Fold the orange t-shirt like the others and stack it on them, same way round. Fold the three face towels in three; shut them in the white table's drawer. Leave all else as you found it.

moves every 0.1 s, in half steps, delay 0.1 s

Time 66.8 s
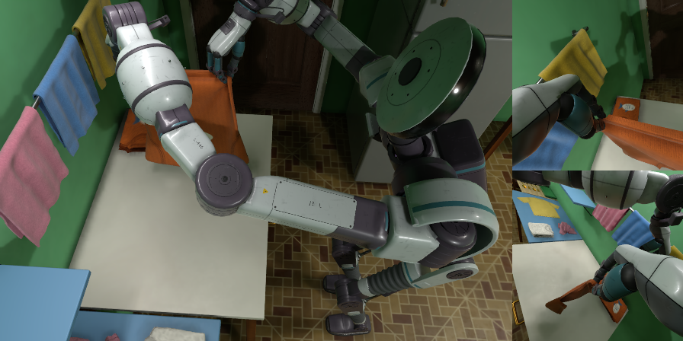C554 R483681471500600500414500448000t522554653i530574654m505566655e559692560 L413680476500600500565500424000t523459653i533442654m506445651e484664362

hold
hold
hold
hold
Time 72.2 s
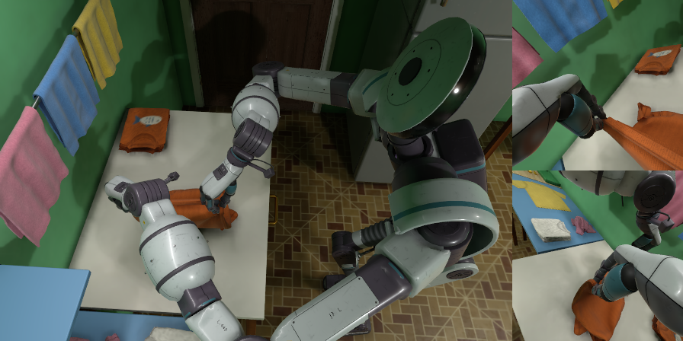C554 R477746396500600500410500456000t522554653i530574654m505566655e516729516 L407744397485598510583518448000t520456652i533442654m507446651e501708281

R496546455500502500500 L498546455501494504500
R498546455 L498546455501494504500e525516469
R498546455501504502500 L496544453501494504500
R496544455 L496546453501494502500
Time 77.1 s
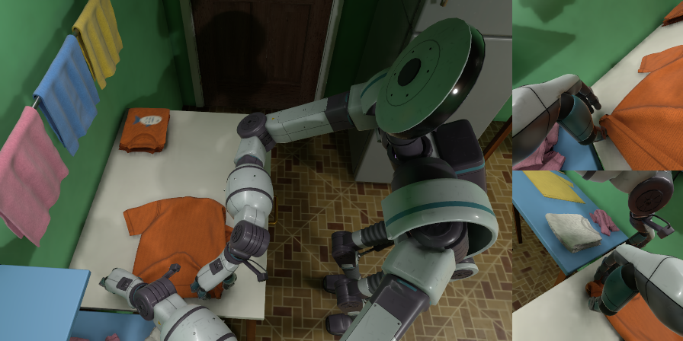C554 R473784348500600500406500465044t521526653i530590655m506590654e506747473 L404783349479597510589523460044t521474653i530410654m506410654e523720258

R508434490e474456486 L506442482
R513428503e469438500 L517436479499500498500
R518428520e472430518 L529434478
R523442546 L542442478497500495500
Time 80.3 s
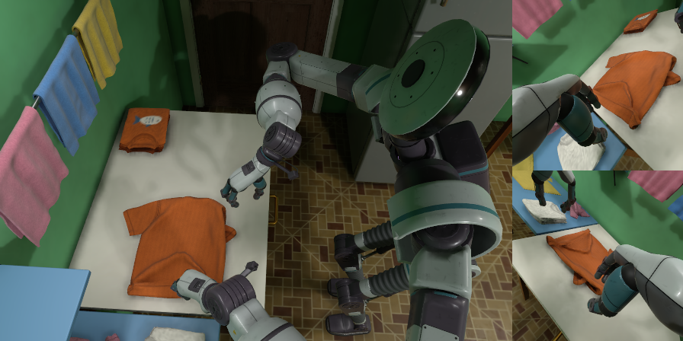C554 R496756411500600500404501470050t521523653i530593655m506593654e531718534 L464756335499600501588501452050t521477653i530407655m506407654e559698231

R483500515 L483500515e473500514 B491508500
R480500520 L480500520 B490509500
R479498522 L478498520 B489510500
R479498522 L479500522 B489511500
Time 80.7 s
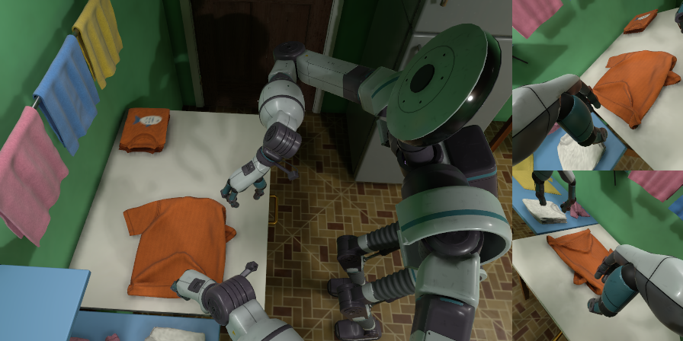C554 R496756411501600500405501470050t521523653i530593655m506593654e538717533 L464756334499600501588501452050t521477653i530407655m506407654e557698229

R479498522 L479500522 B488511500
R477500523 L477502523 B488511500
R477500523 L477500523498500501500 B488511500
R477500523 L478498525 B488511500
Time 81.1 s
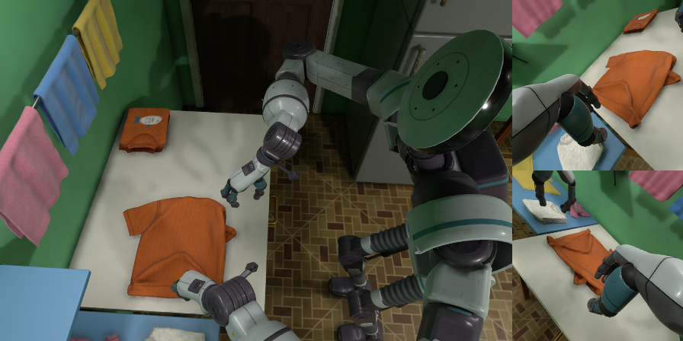C554 R496756411501600501405501470050t521523653i530593655m506593654e547715531 L464756334499600500588501452050t521477653i530407655m506407654e555700228

R475500523 L476500525 B487511500
R477500523 L477500523 B488511500
R479500522 L478500520 B488511500
R481500522 L480500520 B489510500
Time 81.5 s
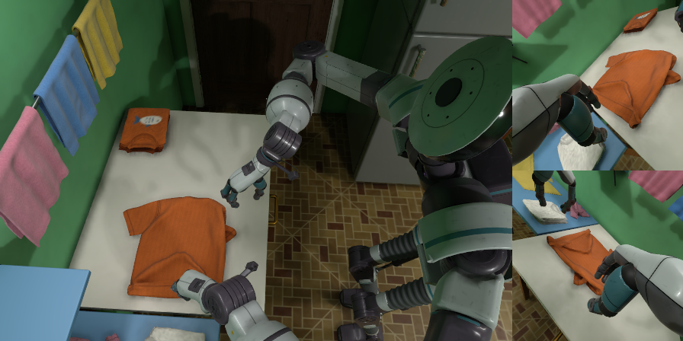C554 R496756411501600501405501470050t521523653i530593655m506593654e554714529 L464756334499600500588501452050t521477653i530407655m506407654e554702227

R480500520498500501500 L480500520 B490509500
R482500517 L482498517 B491508500
R484500517 L484500517 B492507500
R487500514 L487502514 B493506500
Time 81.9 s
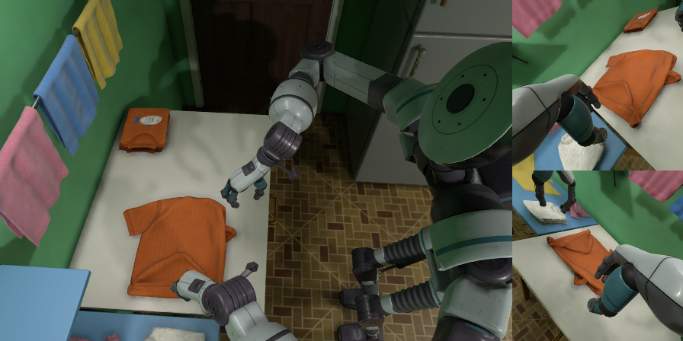C554 R496756411500600500405500470050t521523653i530593655m506593654e561713527 L464756334499600500588501452050t521477653i530407655m506407654e553704226

R490500511 L490500509 B495505500
R494500508 L493500506 B496504500
R495500503 L495500505e493492504 B497503500
R497500503
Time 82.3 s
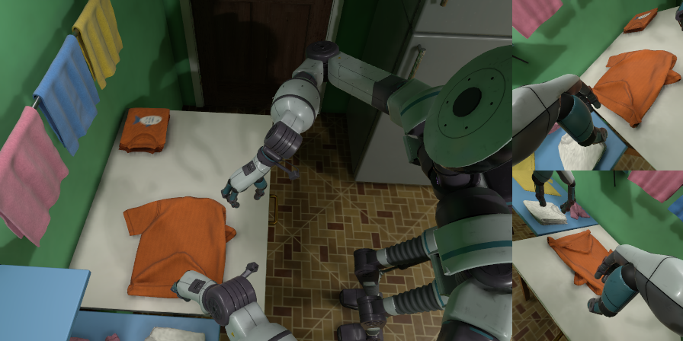C554 R496756411500600500405500470050t521523653i530593655m506593654e564712526 L464756334499600500588501452050t521477653i530407655m506407654e553703226

L499500502
hold
hold
hold
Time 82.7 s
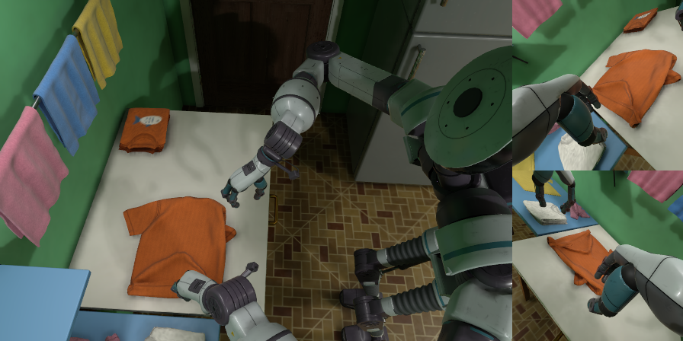C554 R496756411500600500405500470050t521523653i530593655m506593654e564712526 L464756334499600500588501452050t521477653i530407655m506407654e553703226

hold
R501502498501496502500t500501500 L507502502501506504500t500497500i500502500m500502500
R500506494501492504500i500499500m500499500 L514506505500510506500t500494500i500506500m500506500
R499510490502490506500 L522508506499516511500t500491500i500509500m500509500
R499512488500488508500 L527512507500520515500t500489500i500510500m500510500
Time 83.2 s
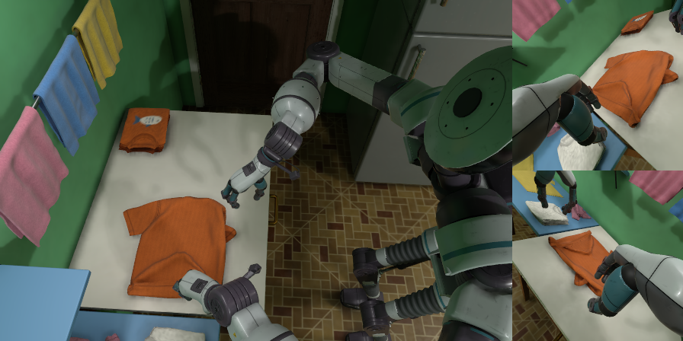C554 R496757410498600500406499467048t521524653i530592655m506593654e564713526 L466757335496600500585503448042t521473653i530411655m506410654e555703224

R499516488501484510500 L534514510500526516500t500501500i500501500m500499500
R499516488503482510500 L534516512498528517500t501495499i500504499m500502499
R499518488503482510500 L534516512496526518500t500501500i500502500m500502500
R498518486503482510500 L530518513496526518500t500498500i500504500
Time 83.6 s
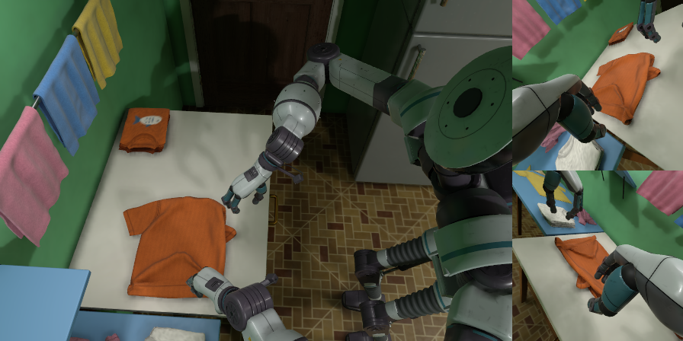C554 R496760408493600501410494458048t521524653i530592655m506592654e565714526 L471759337485599500575511435032t521468653i530416654m506414654e559704221

R497520488503482510500 L528520513496526518500t500498501i500503501m500504501
R497518488503482510500 L528522511496526516500i500502500m500504500
R497520488503484510500 L526520512494526518500t500497500m500503500
R497520488503484510500 L526520514494528518500t500492498i500506498m500503499
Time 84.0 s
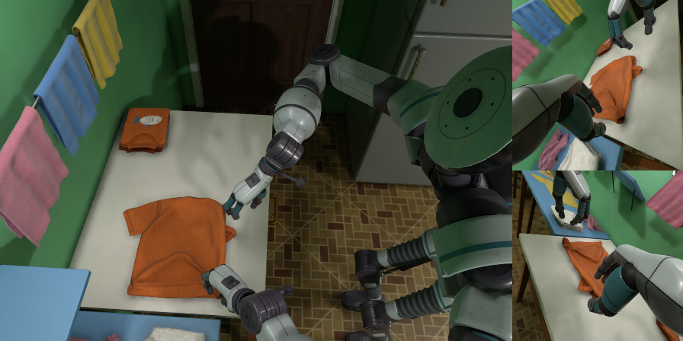C554 R495763405485599502417489446048t521524653i530592655m506592654e566716527 L477763339473596501559517421024t522465653i530421655m506420655e564706219

R497520488503482512500 L524522512494528518500t499499500i500501500m500501500
R497520490503482512500 L520524511493526519500t500497500i500502500m500501500e507498496
R497520490503482510500 L518524514493524519500t500503501i500497501m500499500
R495522491505484509500 L514524515492524517500m500499500
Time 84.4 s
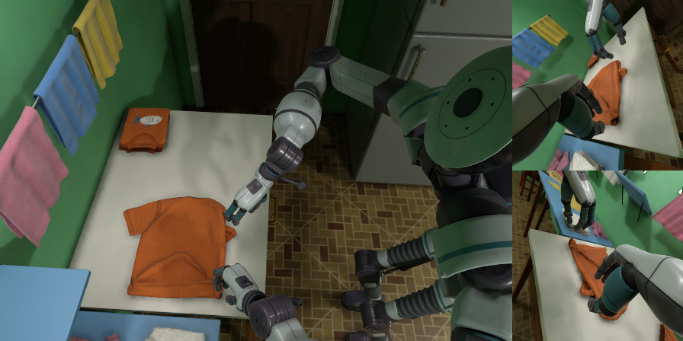C554 R494767402477597502425484436048t521524653i530592655m506592654e567718527 L481768342460592502540520411018t521461653i530423654m506422654e567706218

R494522493505484511500 L514526515490524517500
R494522491505484511500 L514528513489524520500t500501500
R494522493505484509500 L514526513489524520500
R496522493506484509500 L514528513486522518500
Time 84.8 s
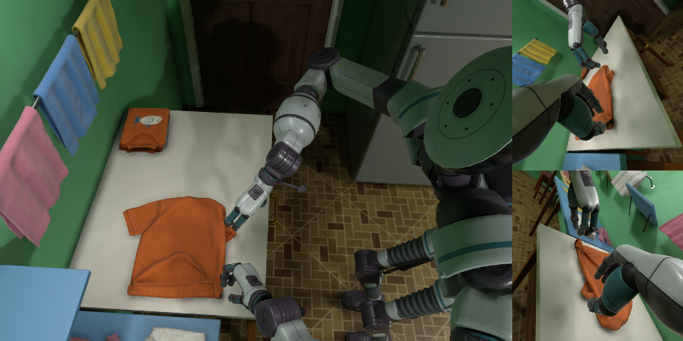C554 R492772400469595502436481426048t521524653i530592655m506592654e567720526 L484773345447585504519517403021t522463653i530421655m506421654e567708218

R494522493507486511500 L512528513486522518500
R492522494505486511500 L510528514487520520500
R492522494505486509500 L507528512487518520500
R495518495506488507500 L507526512486516518500
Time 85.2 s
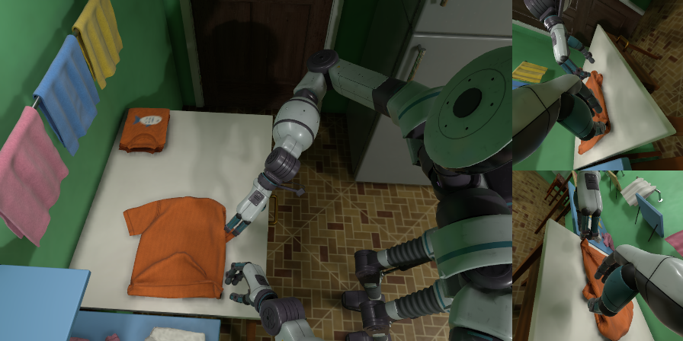C554 R491777399462592503446480418048t521524653i530592655m506592654e567722526 L486779348436577505502508400021t522463653i530421655m506421654e565711219

R495514495506490507500 L505520509489514513500
R495510497503492505500 L504514507492510510500
L501508504495506505500
R500502500
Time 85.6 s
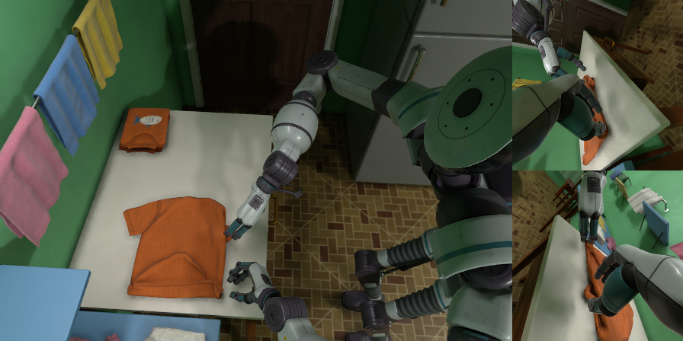C554 R490780398458591503452481414048t521524653i530592655m506592654e567722525 L486782350430571506493501400021t522463653i530421655m506421654e564713220

hold
hold
R498504501 L498504501
R497510503 L498508501
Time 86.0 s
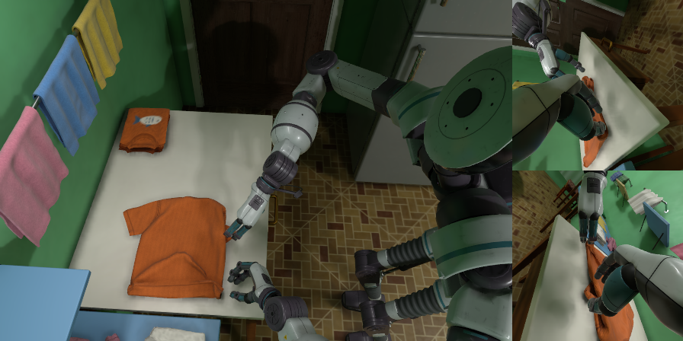C554 R490780398458591503452481414048t521524653i530592655m506592654e567722525 L487782350429571506492500400021t522463653i530421655m506421654e564713221

R495516503 L494510502
R493520504e499502498 L492510500
R492524502e499504496 L488512501
R492524502e499506496 L482512503
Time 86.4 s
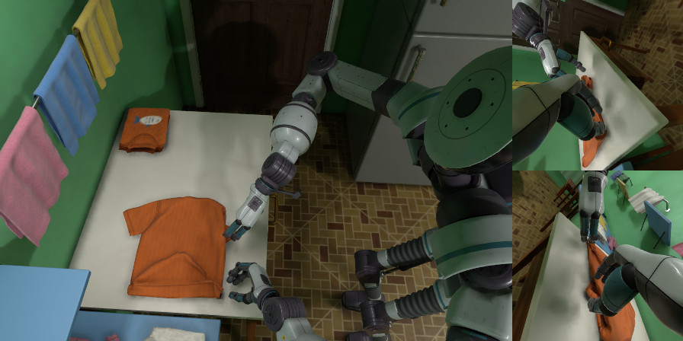C554 R488783399458591503452481414048t521524653i530592655m506592654e567723525 L485785350430571506492500400021t522463653i530421655m506421654e563714222

R492522502 L478510504
R492518502 L476506502
R494512502 L475502500
R496510501 L475502500
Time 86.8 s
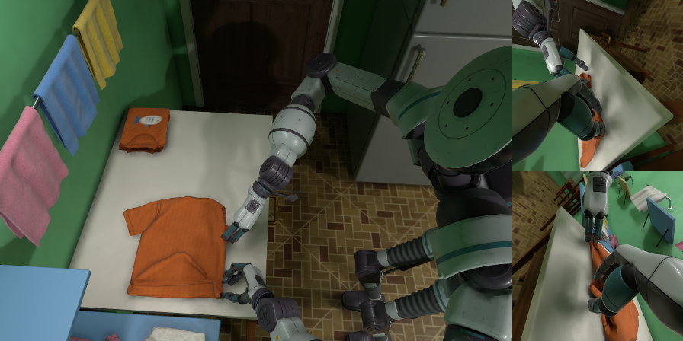C554 R487788399458591503452481414048t521524653i530592655m506592654e567725524 L481786351430571506492500400021t522463653i530421655m506421654e560714223

R498506501 L482500503
R498504501 L488500501
L494500500
hold
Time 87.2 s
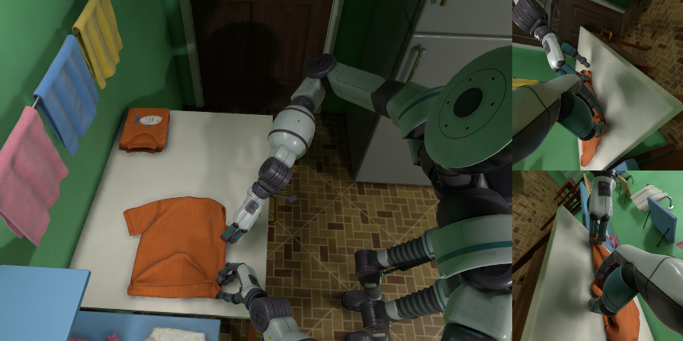C554 R487788399458591503452481414047t521524653i530592655m506592654e567725524 L477786351430571506492500400021t522463653i530421655m506421654e559714224

Rt501500501
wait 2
L498502501
L496502501
Rt501499500 L494504502
L492504502
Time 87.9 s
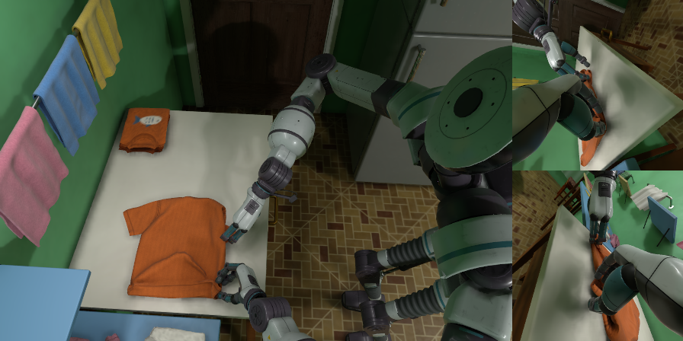C554 R487788399458591503452481414047t521525653i530592655m506592654e566725524 L477787351429571506492500400021t522463653i530421655m506421654e558714224

L492504502
L492502502
Rt501499500 L494502502
L494502502
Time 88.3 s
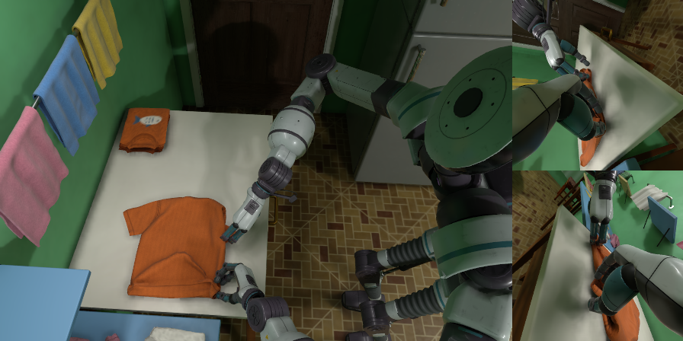C554 R487788399458591503452481414047t521525653i530592655m506592654e566725524 L475787351430571506492500400021t522463653i530421655m506421654e557715225

hold
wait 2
Rt501499500
Rt500503500i500497500m500497500 Lt500497500i500504500m500503500
Rt500504500i500495500m500495500 Lt500495500i500505500m500504500
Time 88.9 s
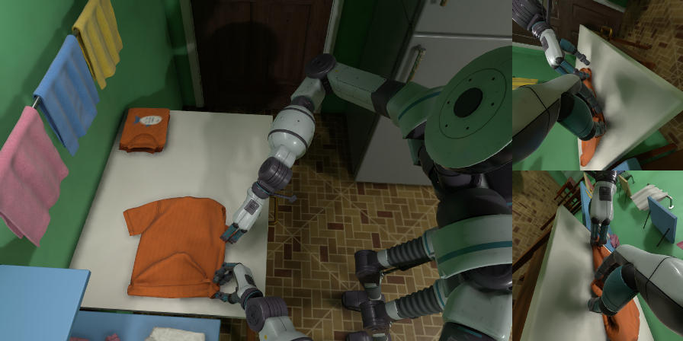C554 R487788399458591503452481414047t521524653i530592655m506592654e566725524 L475787352429571506492500400021t522463653i530422655m506421654e557715225

Ri500495500 Li500505500m500505500
Rt501504500i500495500m500495500 Lt500496500i500506500m500505500
Rt501504500i500495500m500495500 Lt500496500i500505500m500505500
Rt501504500i500495500m500495500 Lt500496500i500506500m500505500
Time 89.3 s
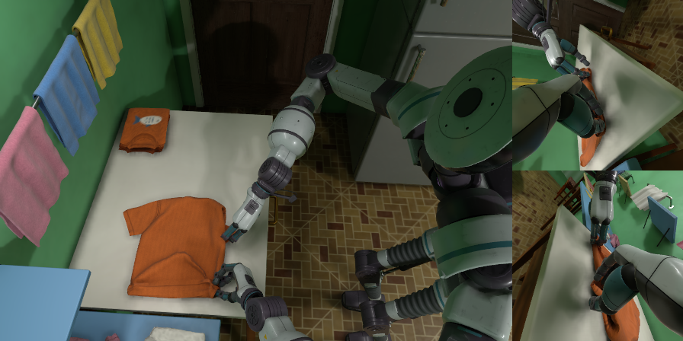C554 R486789399458591503452481414037t521528653i530585655m506586654e567725524 L475787352430571506492500400010t522458653i530428655m506427654e557715225

Rt501504500i500495500m500495500 Lt500496500i500506500m500505500
Rt501504500i500495500m500495500 Lt500496500i500506500m500505500
Rt501504500i500495500m500495500 Lt500496500i500507499m500505500
Rt500504500i500495500m500495500 Lt500495500m500505500
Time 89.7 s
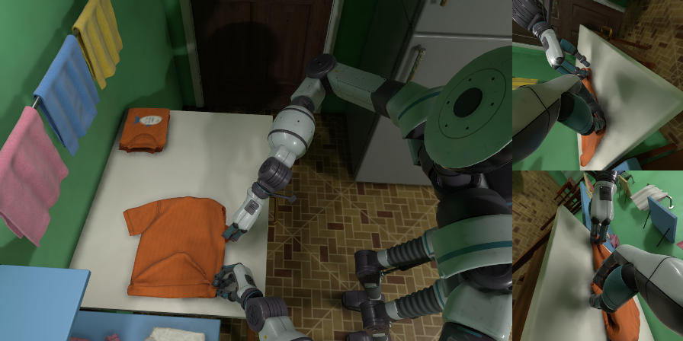C554 R486789399458591503452481414025t521533653i530578655m506579654e567725524 L475787352430571506492500400000t522454654i530435655m506434655e557715225

Rt500504500i500495500m500495500 Lt500494500m500506500
Rt500504500i500495500m500495500 Lt500493499
Rt500504500i500495500m500495500 Lt500492499
Rt500504500i500495500m500495500 Lt501486495i500508497m501505497
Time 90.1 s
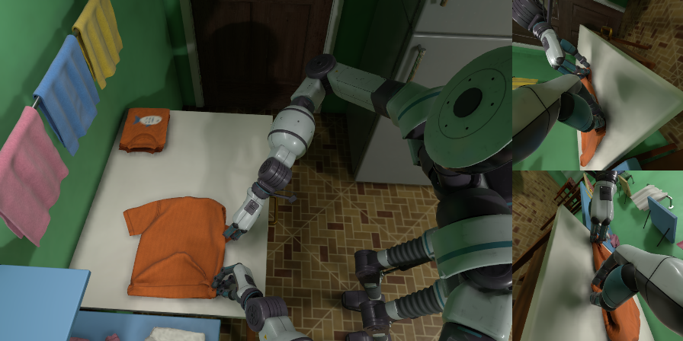C554 R486789399458591503452481414014t521538653i530572655m506573654e567725524 L475787352430571506492500400000t522452655i530437655m505437656e557715225

Rt500505500i500494500m500495500 Lt502477491i499515494m501508495
Rt500505500i500494500m500495500 Lt503469487i498520492m501511494
Rt500505500i500494500m500495500 Lt502473489i498518493
Rt500505500i500494499m500495500 Lt502477491i498514494m501509496
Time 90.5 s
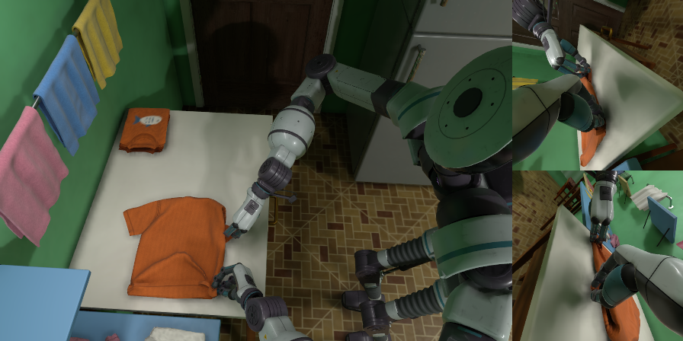C554 R486789399458591503452481414002t521544653i530566655m506566655e567725524 L475787352429571506492500400000t522450654i533441654m505438655e557715225

Rt500505500i500495499m500495500 Lt502475491i495513495
Rt500505500m500495500 Lt502473489i494513494m501509495
Rt500507500 Lt503475490
Rt500504499m500499499 Lt503481493i501512495m501507496
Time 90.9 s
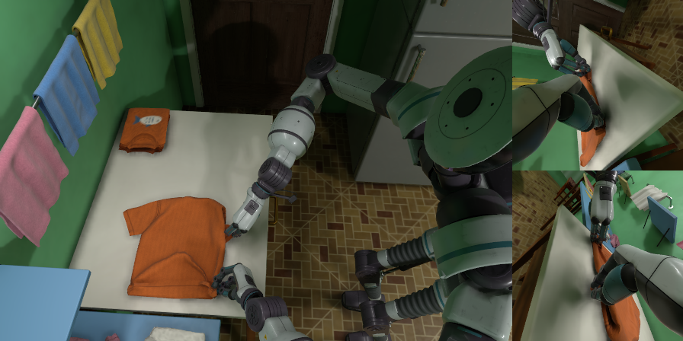C554 R486789399458591503452481414000t521546654i530564655m506562655e567725524 L475788352430571506492500400000t519450654i525439654m505438655e557715225

Rt501514496i499490497m500495498 Lt504484495i504509497m502506497
Rt503524491i499483493m501492495
Rt504532488i499479491m501490495
Rt504531487
hold
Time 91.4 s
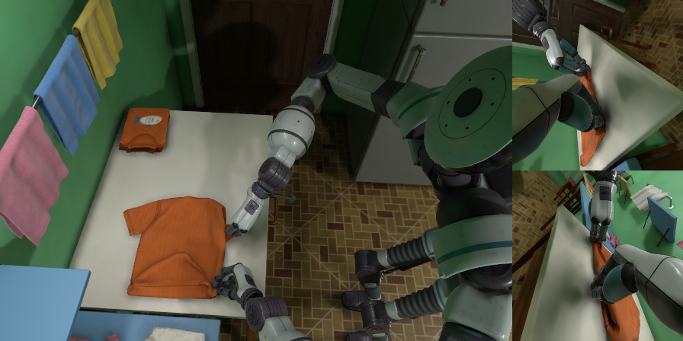C554 R486789399458591503452481414000t520548654i530561655m506561655e567725524 L475787352430571506492500400000t521450654i531439654m506437656e557715225

hold
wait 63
R502494499500502500500 L501494498499498498500
R504484501499502498500 L505488495501498496500
R509474502499504496500 L508476490502496491500
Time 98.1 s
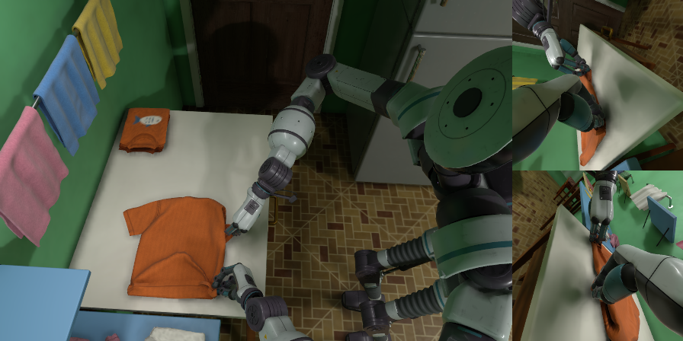C554 R487788399458591503452481415000t519548654i527561654m506561655e567725524 L475787351430571505493500400000t521450654i531439655m506437656e557714225

R509466504497506495500 L509468487503496489500
R512464505497506495500 L510464485503496487500t502483494i499510496e503456487
R512462505498506494500 L510466485503496487500
R511462503498506494500 L510466485503494487500
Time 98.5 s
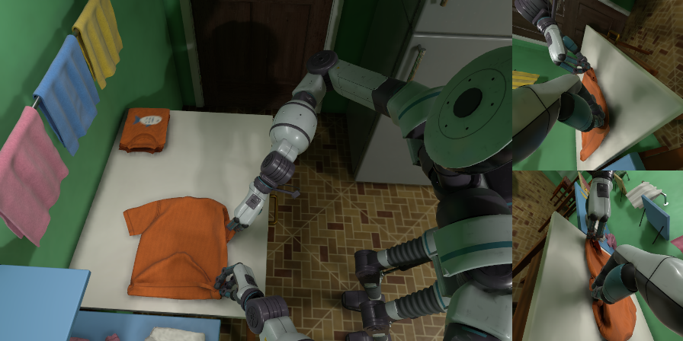C554 R489781400462592503448481417000t519548654i527561654m506561655e567722525 L477781348436577505496503400000t521450654i531439654m506437656e558708223

R511464501497506495500 L510468485503494487500t502484495i498509497
R509472502498504494500 L507472488501496489500
R507480502499502496500 L504480493502498493500
R502488501 L503490497
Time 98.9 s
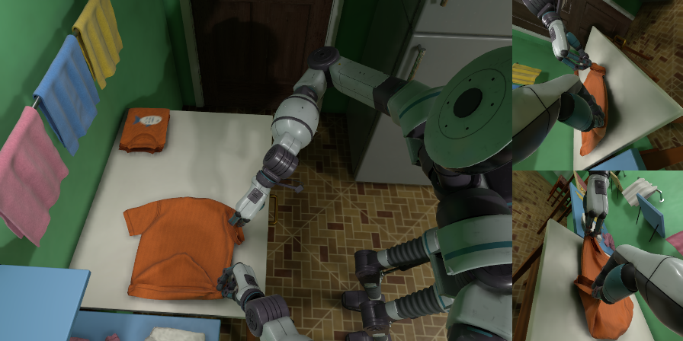C554 R491774401465594503444482419000t519548654i527561654m506561655e567718527 L480774346442582504500505400000t521451654i530439654m506437656e560701221

hold
R498500501
hold
hold
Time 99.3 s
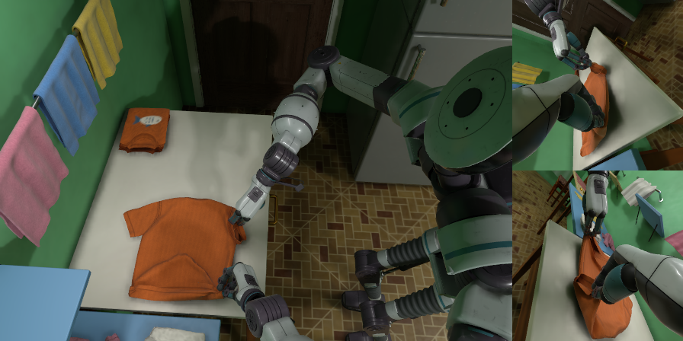C554 R491774401465594503444482419000t519548654i527561654m506561655e567718527 L480774346443582504500505400000t520451654i530439654m506437656e560701220

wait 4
R501492502499502498500 L499496496499498498500
R502484506497506497500 L499490490501498496500
R502474508497508495500 L500482485500498494500
R505468509496510493500 L501478481502496491500
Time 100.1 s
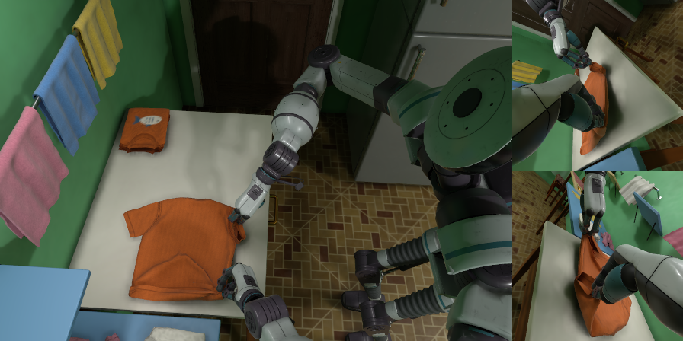C554 R491771402468595503441482421000t519548654i527561654m506561655e568717528 L480772344445583504501505400000t520451654i530439654m506437656e561700220

R503460510496512493500 L501474479501496489500
R503458512496514493500 L502474477501496489500
R501458512496514493500 L500474477501496489500
R501458512495512491500e497472505 L502474477501496489500
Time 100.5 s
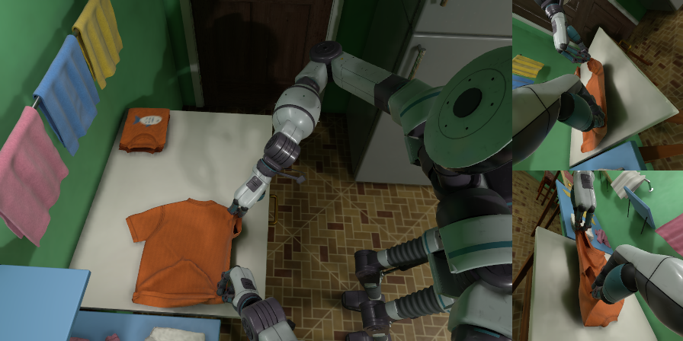C554 R492764404472596503434483427000t519548654i527561654m506561655e568714528 L480767340450587503504506400000t520451654i530439654m506437656e563696218

R501460512495512491500 L501474479501496489500
R503464512498512492500 L501476479502496491500
R503472510498510494500 L500482484502496491500
R502478506499506496500 L499486488
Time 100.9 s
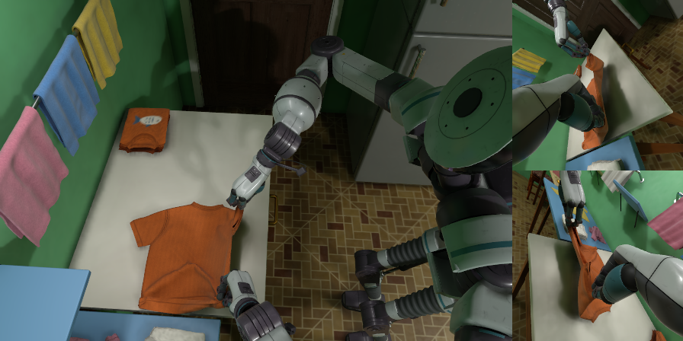C554 R493755407478598502427485434000t519548654i527561654m506561655e568709530 L481762335457590503508507401000t520451654i530439654m506437656e567693216

R499488504 L500494494
L501498498499500498500
L500500500
hold
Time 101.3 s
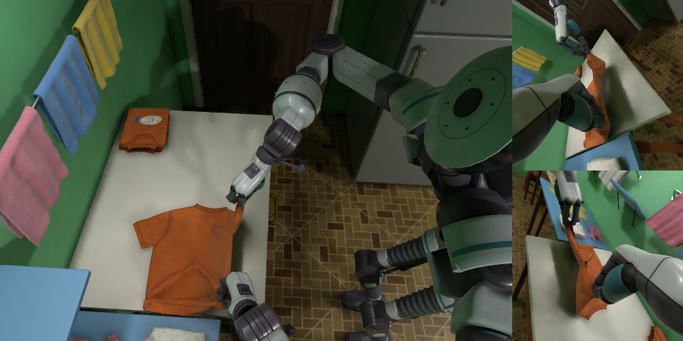C554 R493754407479598502426486435000t520548654i527561654m506561655e568708530 L481761334458591503508507401000t520451654i530439654m506437656e567693216

hold
hold
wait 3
R501500504498502499500 L501500504501494498500
R502500508498506499500 L500502508505486495500e496496501
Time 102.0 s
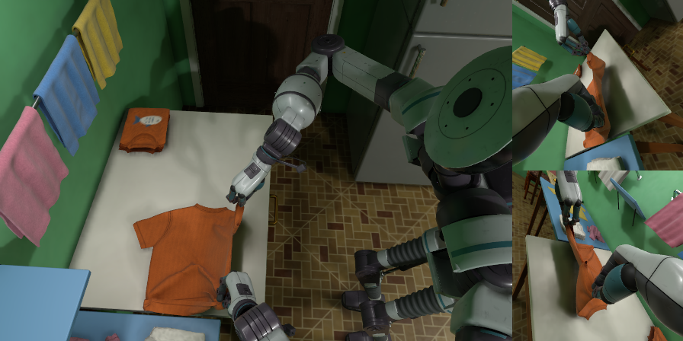C554 R493754407480598502425486435000t520548654i527561654m506561655e568708530 L481761334459591503510507401000t520451654i530439654m506437656e567693216

R502500514499508496500 L502502514508480492500
R501500518499508496500 L502502516510474491500
R501500520497510497500 L503504520512470491500
R504500522497510497500 L501502520511468489500t502483494i499510496
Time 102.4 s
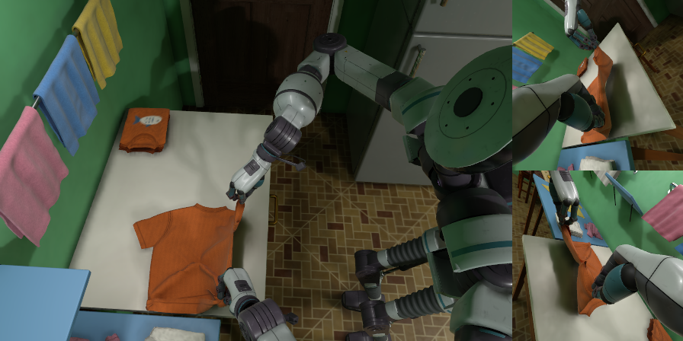C554 R493754411482598501421486440000t519548654i527561654m506561655e570708531 L482762338464593503528513405000t520451654i530439654m506437656e566694217

R502500522498510494500 L503502520510466489500t503480493i499511496m500508496
R502500522498510494500 L504504522510466489500t503477491i499513494m501509495
R501500520499510496500 L504504522510466489500t503480493i499511496m501508496
R502500522499510496500 L501504520510466491500t503478492i499513495m501509496
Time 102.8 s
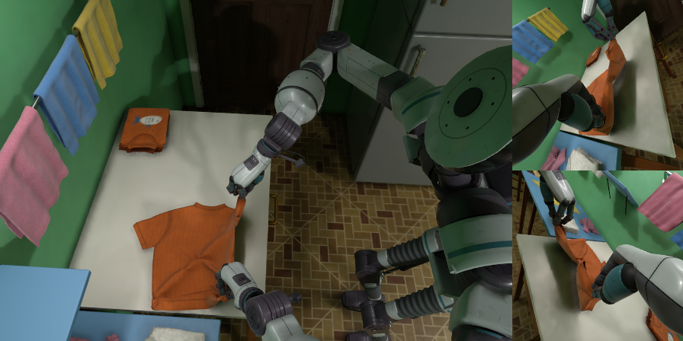C554 R494754415485599501417488445000t519548654i527562654m506561655e573707533 L482763342471596502548516414000t520450654i529439654m506436656e564697218

R502500522499510496500 L501504520508466492500t504475491i499515494m501510495e479516514
R502500522497510495500 L502504522508466492500t504473489i500518492m501511494
R501500520498510494500 L502502522506464492500t505470488i500519492m501512494
R502500522499510496500 L504504522506464490500
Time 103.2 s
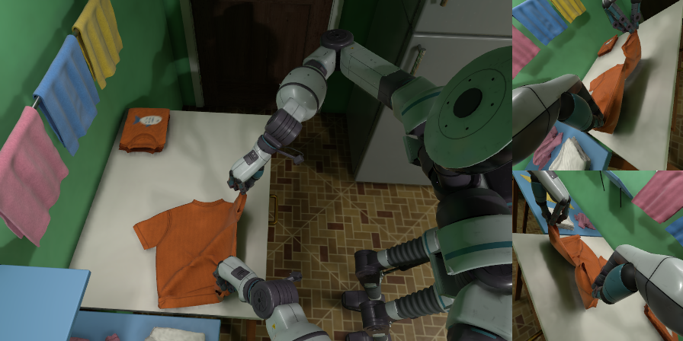C554 R494754419489599500413490451000t519548654i527561654m506561655e576706535 L483763346477597502569517430000t519451654i526439654m506437656e559701221

R501500520499510496500 L502504522504464491500
R502500522499510496500 L501506520504464493500t505470487
R501498520499510496500 L504504522504464493500
R503498520499510496500 L504506522502464491500e457516534
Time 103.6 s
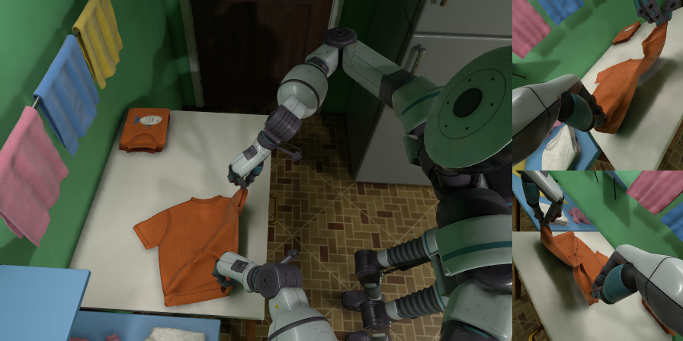C554 R495754424492600500409493459000t519548654i527561654m506561655e579705536 L484765351484599501588514455000t520450654i532441654m505437656e551707228

R501498520501508496500 L502504522502464491500i497517492
R501500520500508494500 L501506520502464491500
R501500520498510494500 L503506520502464491500
R503500518499510496500 L503506520500464492500
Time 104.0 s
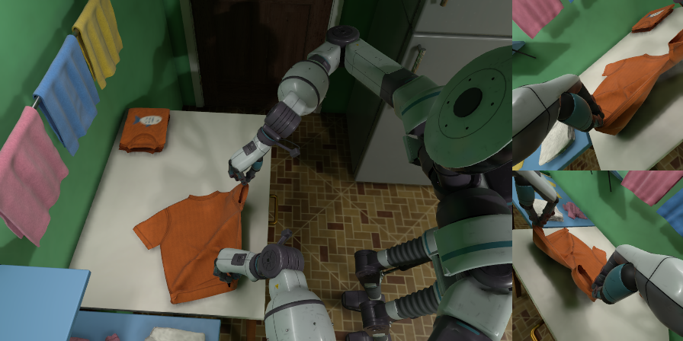C554 R495754428495600500407496464000t519548654i527561654m506561655e581704537 L484765355490600501597510476000t520450654i529439654m505437656e545710234

R503500518499508496500 L504506522500466492500
R503500520499508496500 L501506520500466492500e456514551
R501500520499508496500 L501506518500466492500t504473489i500517492m501511494
R500500516501506496500 L500504516498468492500t505472488i500518492
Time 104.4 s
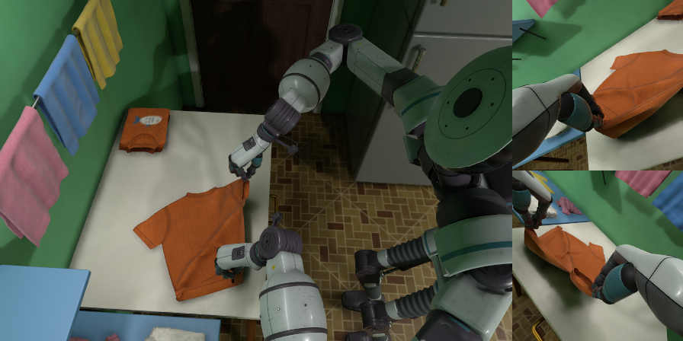C554 R496754432498600500404498470000t519548654i527561654m506561655e584703539 L485767359497600501600503505000t520450654i529439654m505437656e534715245

R501500512501506498500 L502504514498476494500t505470488i500519492m502511494
R500500508 L501504510498482494500
R501500504500502500500 Lt505473490i500517493
L501500502t503480493i500512495m501508496
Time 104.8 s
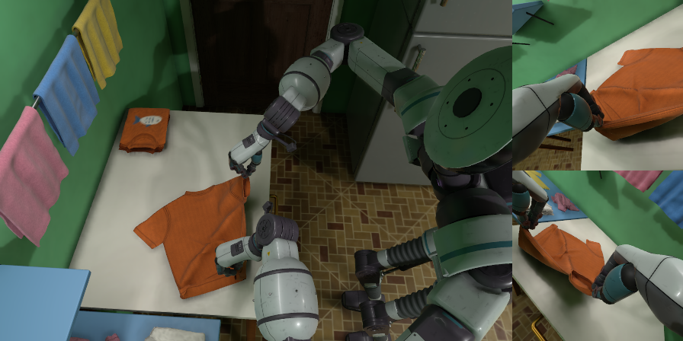C554 R496754434500600500404500473000t519548654i527561654m506561655e585703539 L485767361501600500598499519000t520449654i529439654m505437656e530718251

L501500502498500501500t503485495i500509497m501507497
hold
L500500500m501507496
hold
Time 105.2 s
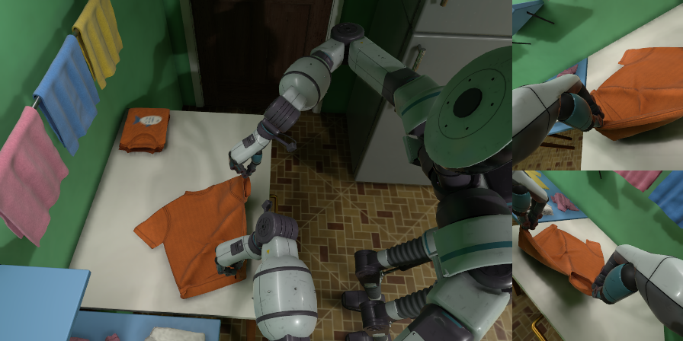C554 R496754434500600500404500473000t519548654i527561654m506561655e585703539 L485767361500600500598500519000t520450654i529439654m505437656e530718252

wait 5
R501498502 L500498500
R499494502 L498496499
R495490503 L496494499500498500500
R492490502499502498500 L495492497
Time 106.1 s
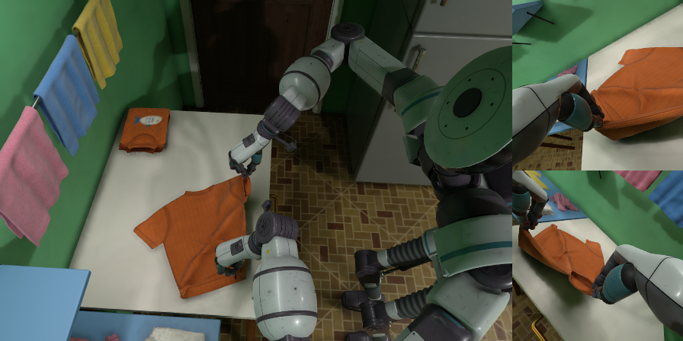C554 R496753435500600500404500473000t519548654i527561654m506561655e585703539 L485767361500600500598500519000t520450654i529439654m505437656e530718252

R492492502 L495492497500498500500
R495492503e498490501 L495492497500498500500
R495490503 L496492499500498500500
R495488503 L496492499500498500500
